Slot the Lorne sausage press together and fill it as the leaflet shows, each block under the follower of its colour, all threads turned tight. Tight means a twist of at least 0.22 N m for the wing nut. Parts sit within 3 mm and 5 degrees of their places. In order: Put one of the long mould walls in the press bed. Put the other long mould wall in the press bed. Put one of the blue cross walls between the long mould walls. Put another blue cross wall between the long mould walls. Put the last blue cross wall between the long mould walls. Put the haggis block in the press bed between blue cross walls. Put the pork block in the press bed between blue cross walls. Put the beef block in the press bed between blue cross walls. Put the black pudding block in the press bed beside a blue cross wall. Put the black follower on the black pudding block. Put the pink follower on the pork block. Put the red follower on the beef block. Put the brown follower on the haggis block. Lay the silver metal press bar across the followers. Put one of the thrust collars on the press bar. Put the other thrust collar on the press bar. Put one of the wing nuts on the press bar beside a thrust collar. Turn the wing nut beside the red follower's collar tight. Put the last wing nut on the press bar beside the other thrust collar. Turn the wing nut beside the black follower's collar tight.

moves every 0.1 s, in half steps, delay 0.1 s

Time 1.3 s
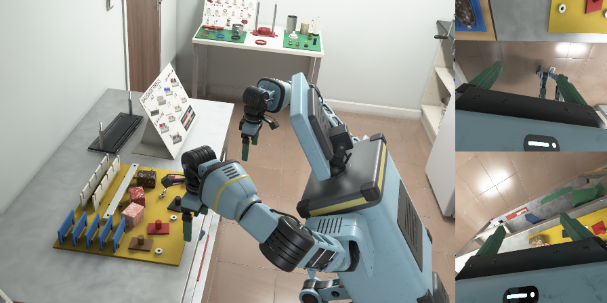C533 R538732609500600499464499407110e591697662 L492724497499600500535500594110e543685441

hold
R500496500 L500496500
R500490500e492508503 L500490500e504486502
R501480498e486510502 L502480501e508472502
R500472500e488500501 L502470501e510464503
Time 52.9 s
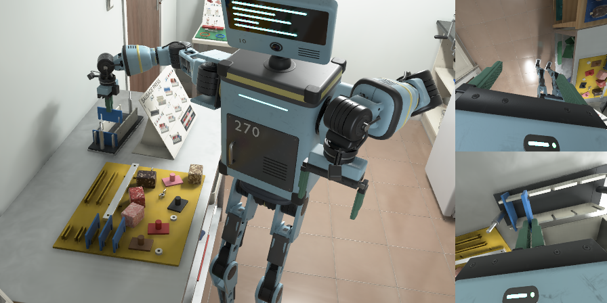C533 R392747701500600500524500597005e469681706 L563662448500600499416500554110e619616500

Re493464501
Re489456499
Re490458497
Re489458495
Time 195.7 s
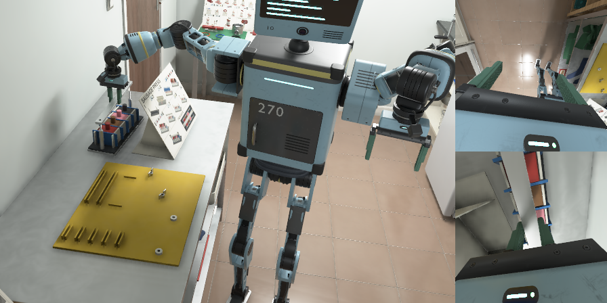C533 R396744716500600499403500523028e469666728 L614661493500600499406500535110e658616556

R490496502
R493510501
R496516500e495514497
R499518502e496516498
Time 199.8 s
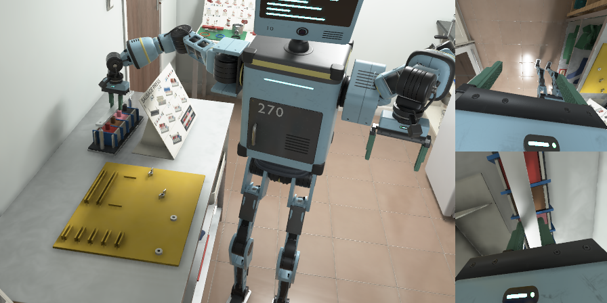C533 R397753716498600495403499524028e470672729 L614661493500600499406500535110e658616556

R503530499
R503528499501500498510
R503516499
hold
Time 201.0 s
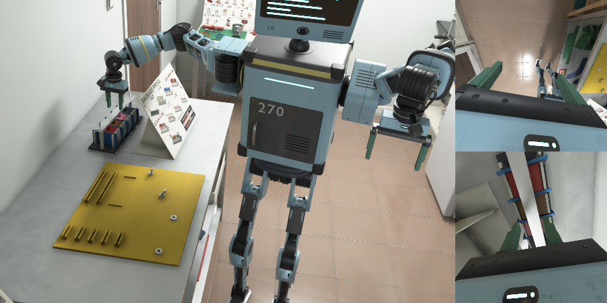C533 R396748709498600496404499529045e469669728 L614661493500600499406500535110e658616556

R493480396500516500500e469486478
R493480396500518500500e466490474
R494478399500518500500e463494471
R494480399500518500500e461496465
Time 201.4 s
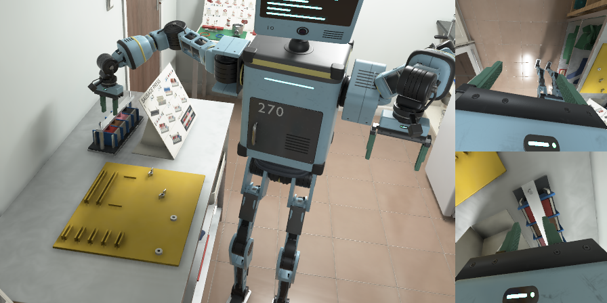C533 R395743686498600496409500541045e463666724 L614661493500600499406500535110e658616556

R495480397500518500500e460498463
R499482397500518500500e460502460
R506486398500520500500e461504461
R515490398500520500500e462504459
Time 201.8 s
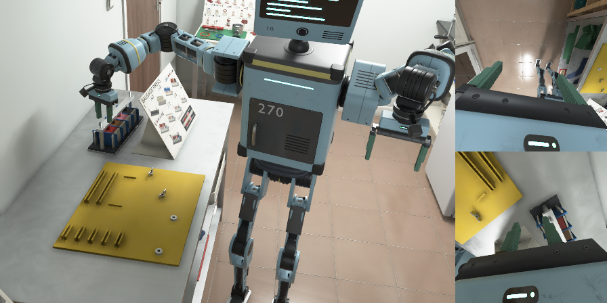C533 R395738663498600497416500554045e454666715 L614661493500600499406500535110e658616556

R525494399500520500500e465506458
R533498402502520501500e468508457
R539502403500522500500
R543506408500522500500
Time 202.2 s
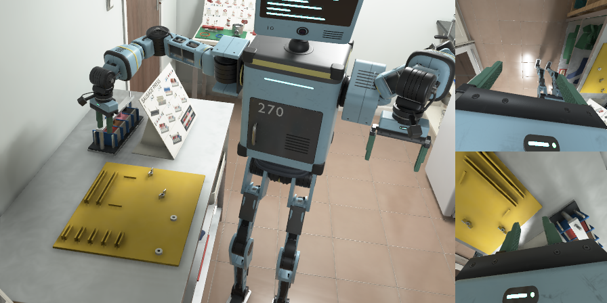C533 R401737641497600498425499566045e446667706 L614662493500600499406500535110e658616556

R551516414500520500500
R559522417500520500500
R566530425500520500500
R569536432500518500500
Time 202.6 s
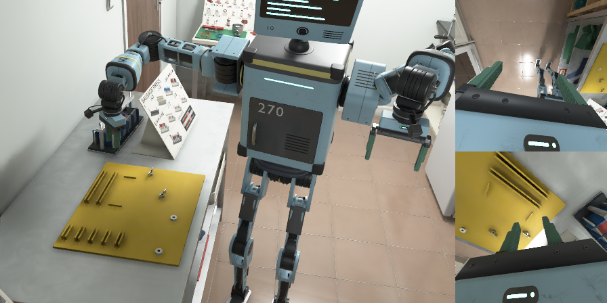C533 R413741622498600499437499577045e440669695 L614661493500600499406501535110e658616556

R572538435498518499500
R574538436498518499500
R573540438500518500500
R572540435500518500500
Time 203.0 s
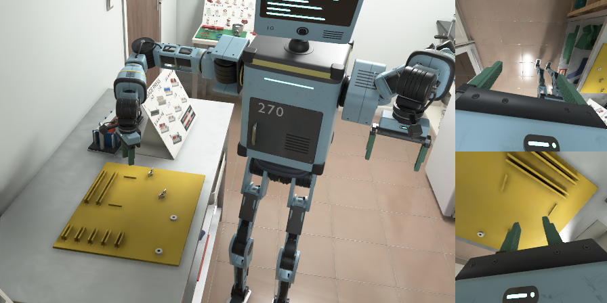C533 R430750608498600500448499585045e435672684 L614661493500600499406501535110e658616556

R574538436499520497500
R573538438498520499500e489524423
R573540438500518500500
R572538435500518500500
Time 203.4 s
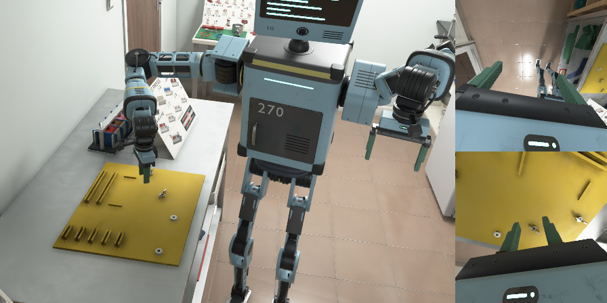C533 R446758594499600500461499592045e431678668 L614662493500600499406501535110e658616556

R574538436500518500500
R573538438498518499500
R573540438498518499500
R568538440498516499500
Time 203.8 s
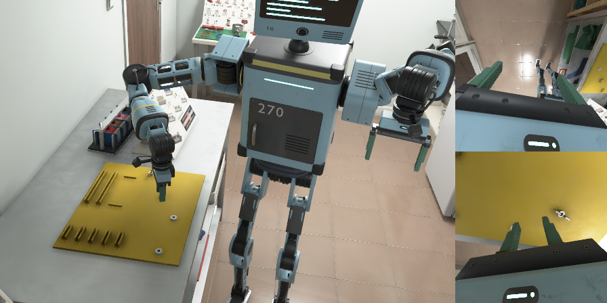C533 R462767580499600500474499597045e432685649 L614661493500600499406501535110e658616556

R555528451500514500500
R539520466500510500500e517514453
R521510484
R507502495
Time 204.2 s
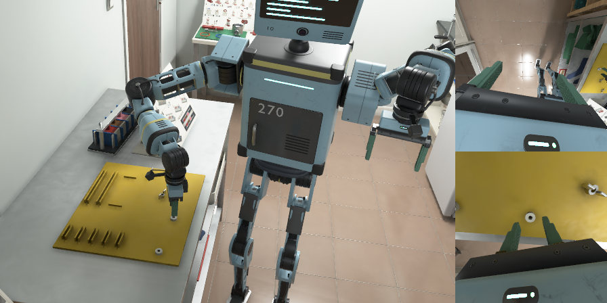C533 R473773571499600501483499599045e437692634 L614661493500600499406500535110e658616556

hold
hold
R499522502496500498500
R498542504
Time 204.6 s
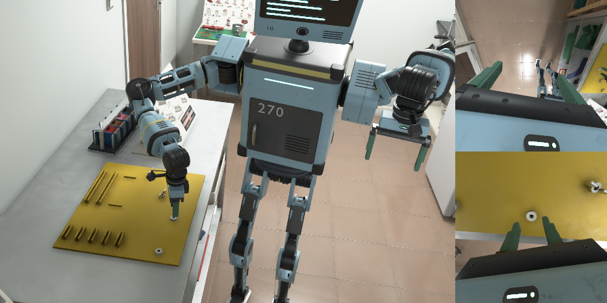C533 R473773570500600500483500599045e437692633 L614661493500600499406500535110e658616556

R496546504499500497500
R498536499
R501520498
hold
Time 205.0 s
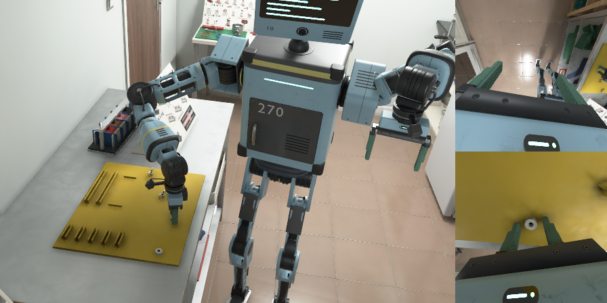C533 R473782571501600499483501599045e438696633 L614661493500600499406500535110e658616556

hold
R499500502500500500460
R499500502500500500460
R500500500500500500461
hold
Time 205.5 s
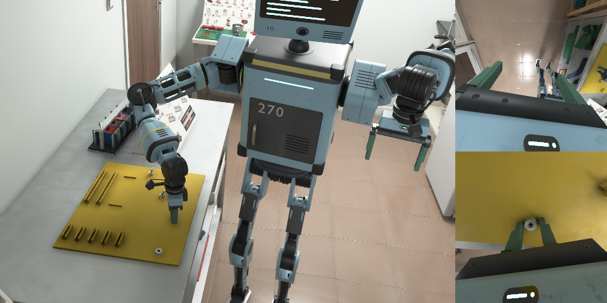C533 R473783571501600499483501599025e438696633 L614661493500600499406500535110e658616556

R500496500
R496476504500502500500
R487454513500504500500
R471446537500512500500
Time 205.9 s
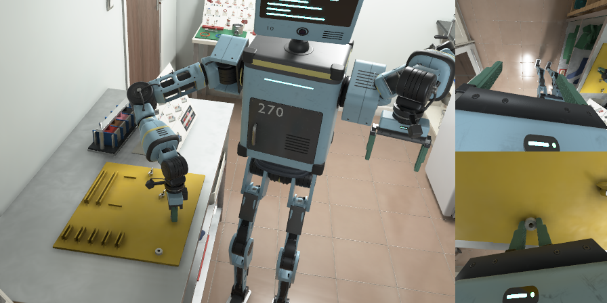C533 R473780571501600499484501599021e438695634 L614662493500600499406500535110e658616556

R452448561500518500500
R442450572500520500500
R439452575500522500500
R440452575502522501500
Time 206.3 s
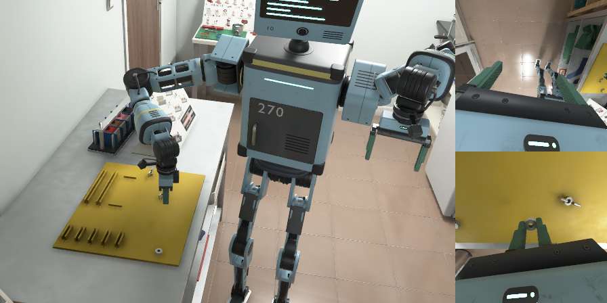C533 R463769583501600498496502600021e432687650 L614661493500600499406500535110e658616556

R440452575502522501500
R440452575501522498500
R439452575501522498500
R439452575502522501500
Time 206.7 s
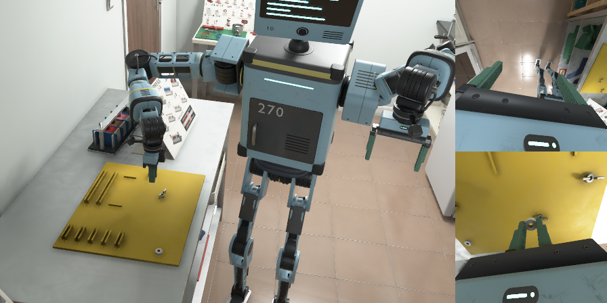C533 R450758599501600498513502599021e432678671 L614661493500600499406500535110e658616556

R438452576502522501500
R437456578500522500500
R436464580500524500500e535476582
R435474582502524501500
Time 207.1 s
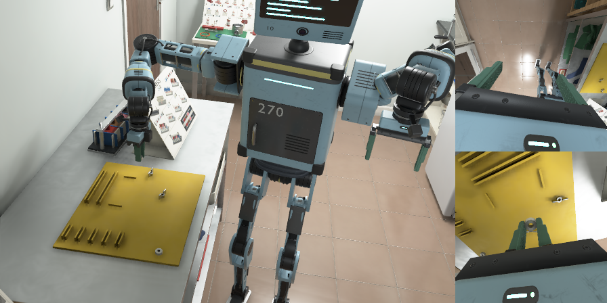C533 R436747616500600498529501596021e437669691 L614661493500600499406500535110e658616556

R435484582502524501500
R433494585503524499500
R432496584500524500500
R432498584500524500500e530492539
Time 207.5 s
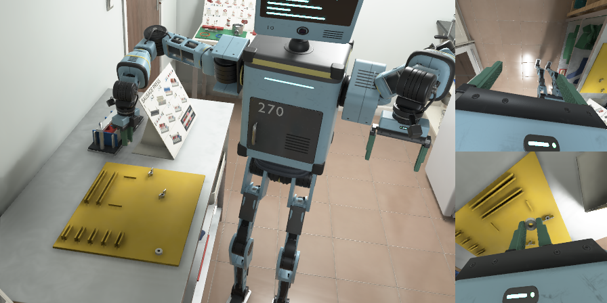C533 R421744635501600499547500588021e445665705 L614662493500600499406500535110e658616556

R433500585502524501500e525496530
R433500585502524501500e520496523
R432498584502526501500e515496519
R432498583500526500500e510500512
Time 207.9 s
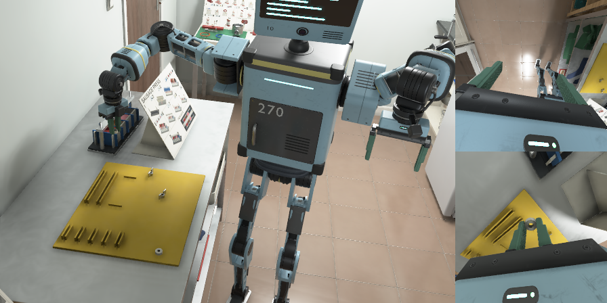C533 R406743654500600499562500578021e451664712 L614662493500600499406500535110e658616556

R438500581502524501500e507502508
R450500565502518501500
R464500545500512500500
R481502524502506501500
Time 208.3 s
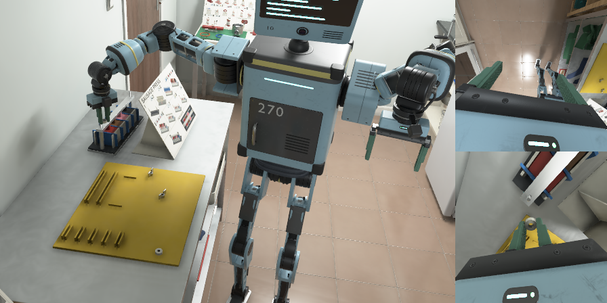C533 R393743670500600499575500566021e452664713 L614661493500600499406500535110e658616556

R493500505
R498498499
hold
R499500502497500501500
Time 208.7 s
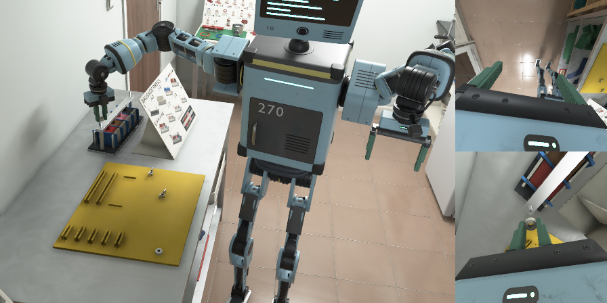C533 R390743673500600500577500564021e452664713 L614661493500600499406500535110e658616556

R496506507495500506500
R493512514489500513500
R493514519488500514500
R493514519489500513500
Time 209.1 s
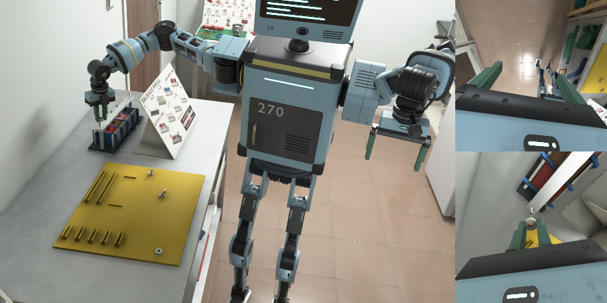C533 R389745675495600496577506564021e454664715 L614661493500600499406500535110e658616556

R496514512492500507500
R496512503
R495508497503500499500
R494504495504500497500
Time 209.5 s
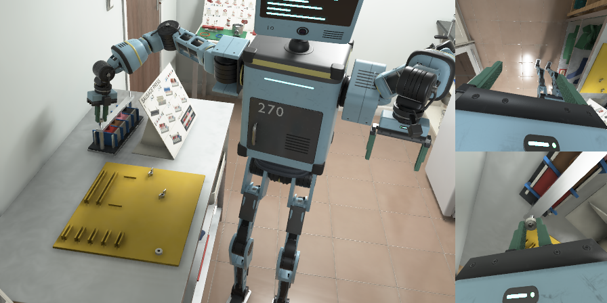C533 R388748678489599490576515563021e457665718 L614661493500600499406500535110e658616556

R497504496506500492500
R500506500510500489500
R500508500511500487500
R500506500510500489500
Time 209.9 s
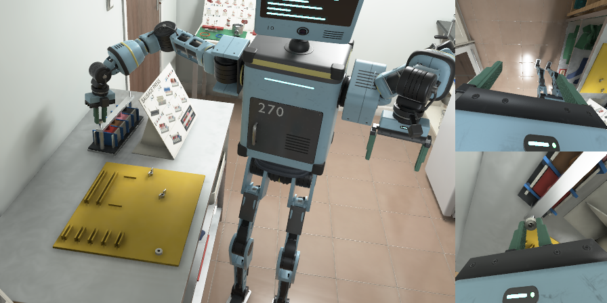C533 R388749677495600495577507564021e453665715 L614661493500600499406500535110e658616556

hold
R500502500
hold
hold
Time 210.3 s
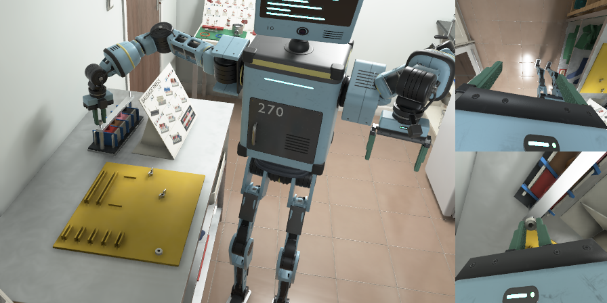C533 R388749677499600499577501564021e451665712 L614661493500600499406500535110e658616556

R500512500
R500522500
R500522500
R500520500500500500511e497510496
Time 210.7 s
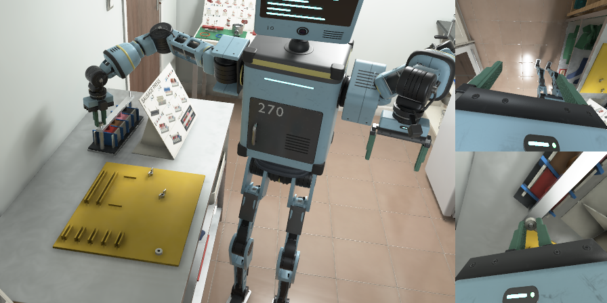C533 R388752677500600499577501564021e450666711 L614661493500600499406500535110e658616556

R500512500
hold
hold
R500496500
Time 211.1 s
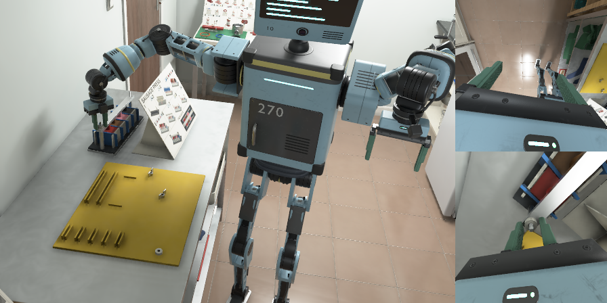C533 R388755677500600499577501564032e449667711 L614661493500600499406500535110e658616556

R500474500
R501452498
R506454492500498500500
R512468477500494500513
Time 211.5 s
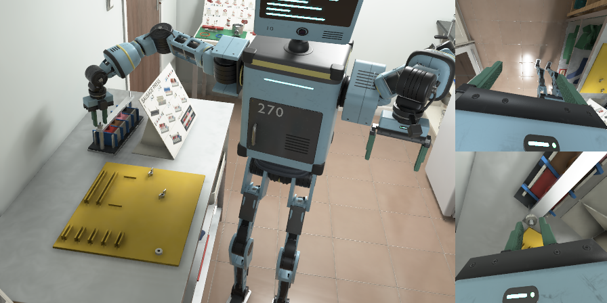C533 R388749677499600499577501564032e451665712 L614661493500600499406500535110e658616556

R526486448501484498500e498500499
R540498419501476498500e491504491
R546502407500472500500e486504484
R547504405500472500500
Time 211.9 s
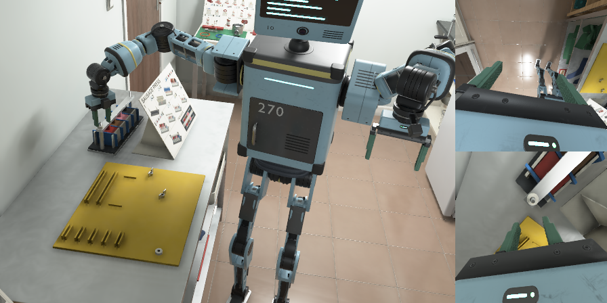C533 R393745666500600500569500572045e451665712 L614661493500600499406500535110e658616556

R547500405498472499500
R547500405498472499500
R546502407500472500500
R549502406500472500500
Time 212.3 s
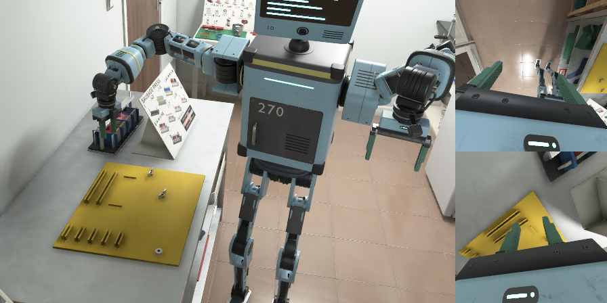C533 R404745645500600499552501585045e446666706 L614661493500600499406500535110e658616556

R549500406501472498500
R547500405500472500500
R547502405498472499500
R549502406498472499500
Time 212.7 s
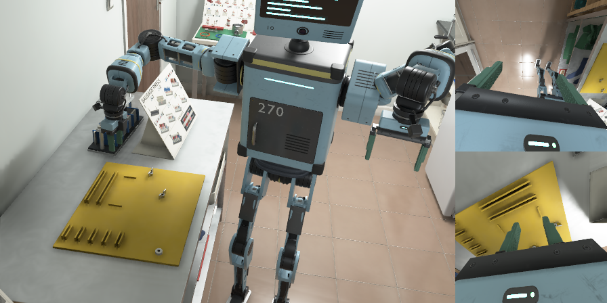C533 R415745624500600500532500595045e439669694 L614661493500600499406501535110e658616556

R548506408500472500500
R548510408500472500500
R546518407500472500500
R546522407500472500500
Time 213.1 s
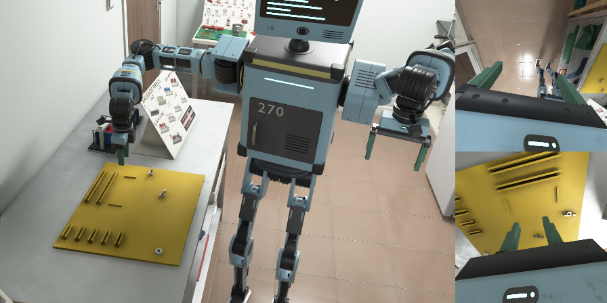C533 R425746604500600500511500599045e433674679 L614661493500600499406501535110e658616556

R545528409500474500500e491520411
R546532411498474499500
R546532411498472499500
R545534413500474500500
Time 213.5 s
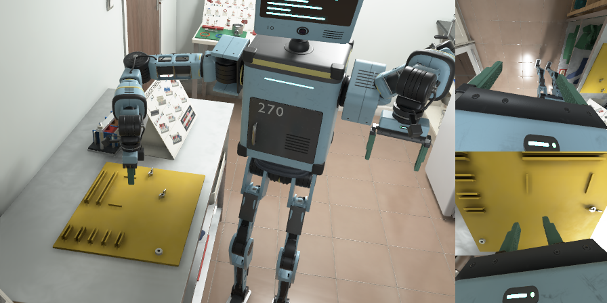C533 R436752583500600499490501599045e431679658 L614661493500600499406501535110e658616556

R544532410500474500500
R546532411500472500500
R546534411500472500500
R545534413500474500500
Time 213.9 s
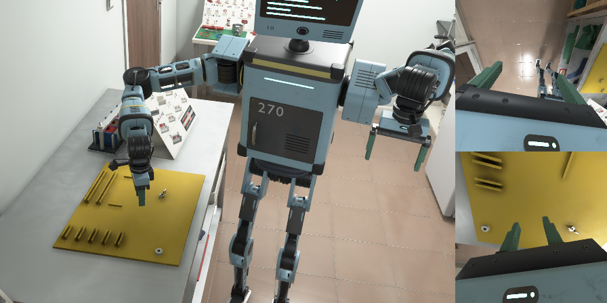C533 R446760564501600500469500595045e434685637 L614661493500600499406501535110e658616556

R545532413497474501500
R546532411497474501500
R545534413500474500500
R543532417500474500500
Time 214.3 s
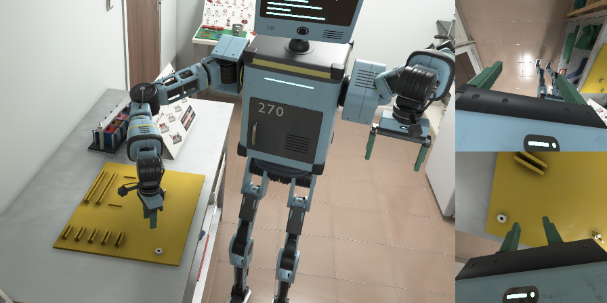C533 R456767544501600500451501587045e444691617 L614661493500600499406501535110e658616556

R535524433499480502500
R524516452499486502500
R510508476
R503502495498498499500
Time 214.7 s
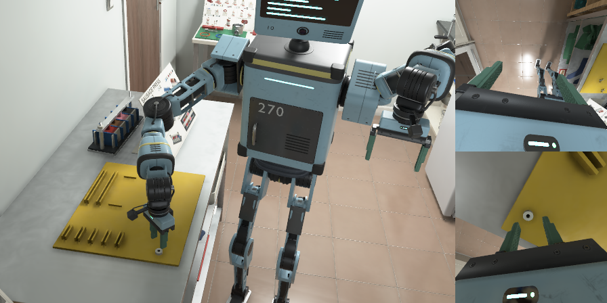C533 R464773529500600501438500578045e457695602 L614661493500600499406500535110e658616556

hold
hold
R500522500
R499544502501500503500
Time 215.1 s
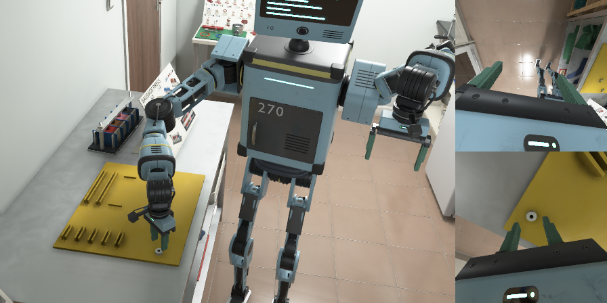C533 R464773528501600500437501577045e457696602 L614661493500600499406500535110e658616556

R499548502
R498536499
R500520500
hold
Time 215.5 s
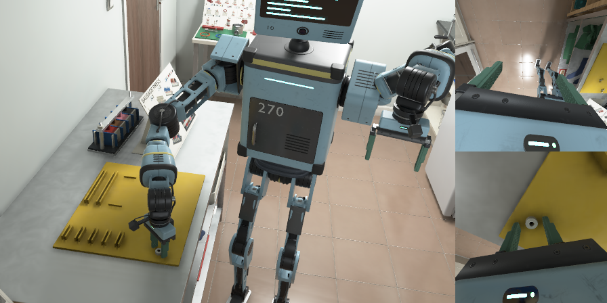C533 R464782528500600500437500577045e461700600 L614661493500600499406500535110e658616556

hold
R500502500500500500460
R500502500500500500460
R499502502500500500460
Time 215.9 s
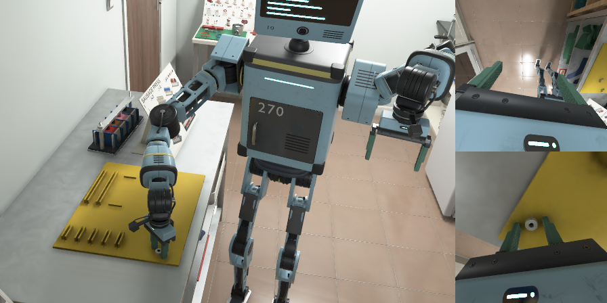C533 R464782528500600500437500577040e461700600 L614661493500600499406500535110e658616556

hold
R498498504
R494478508
R486456515500498500500e464468518
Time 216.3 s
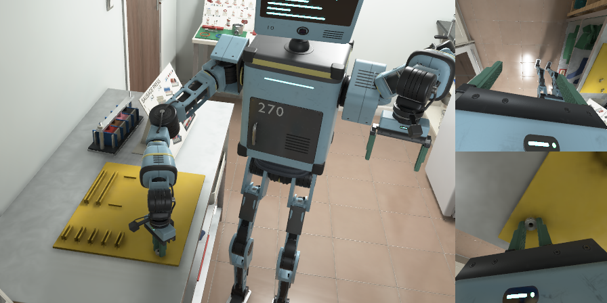C533 R464782528500600500437500577022e461700601 L614661493500600499406500535110e658616556

R469454540500494500500e444464541
R450466569502490501500
R440472582501488498500
R439470583501488498500
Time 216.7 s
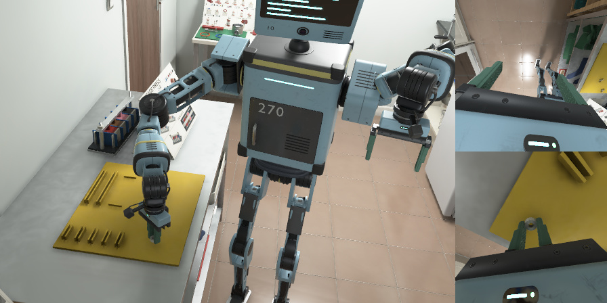C533 R457774537499600500433500575022e449694610 L614662493500600499406500535110e658616556

R438472585501488498500
R438474585501488498500
R439474583503488499500
R439474583502488501500
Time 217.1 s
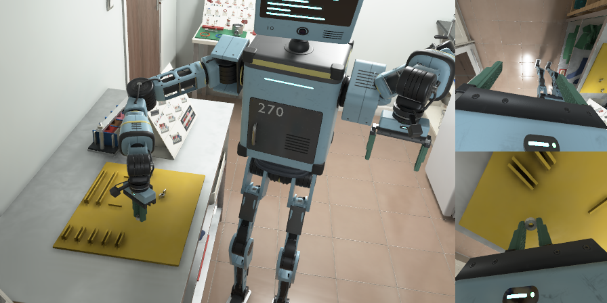C533 R443768556500600499427500568022e437689630 L614661493500600499406500535110e658616556

R439472583500488500500
R440472586501488498500
R440474586501488498500
R439474583500488500500
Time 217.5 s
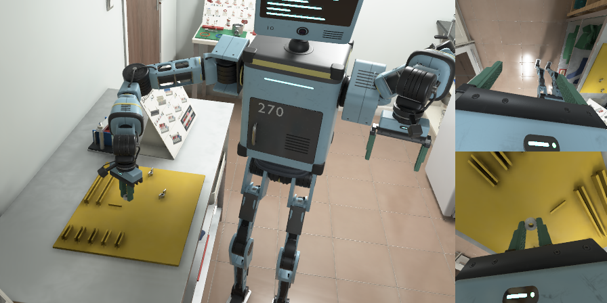C533 R430761575500600500421500561022e432683649 L614661493500600499406500535110e658616556

R439474583502488501500
R439472583502488501500
R438474585501488498500
R438474585501488498500
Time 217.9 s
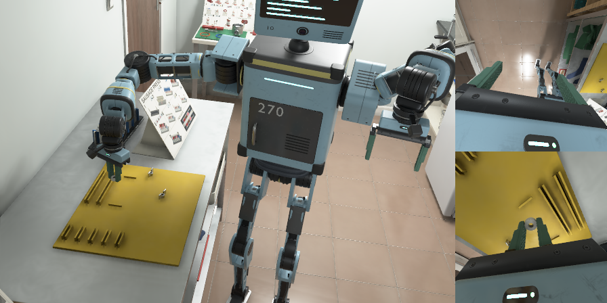C533 R416756593499600500415500553022e431678666 L614661493500600499406500535110e658616556

R438472585500488500500
R440472584502488501500
R440474584502488501500
R442474585500488500500
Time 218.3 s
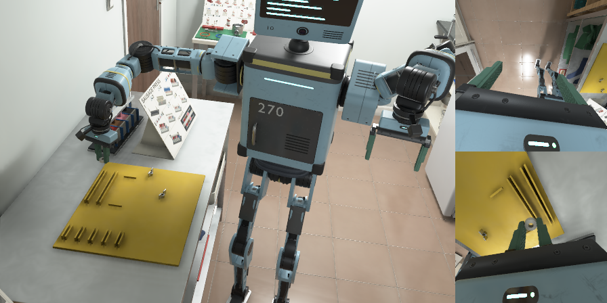C533 R403750612500600500411500545022e434673680 L614661493500600499406500535110e658616556

R450476591501488498500
R461480597501486498500e521488553
R476486602500486500500e529490563
R492492606500488500500
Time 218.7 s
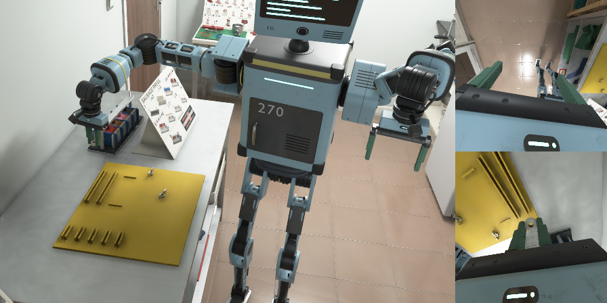C533 R392744633500600500407500535022e438670691 L614661493500600499406500535110e658616556

R505496607500488500500
R511500608502486501500
R514498607501486498500e547486563
R515498605501488498500
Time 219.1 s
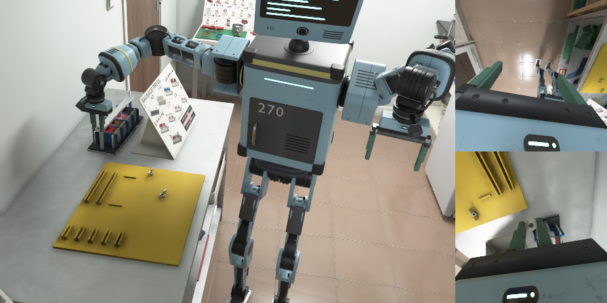C533 R392744656499600500403499526022e446666706 L614661493500600499406500535110e658616556

R515500605501488498500
R514500607501488498500
R514498607500488500500e550496547
R516500608500488500500e550500543
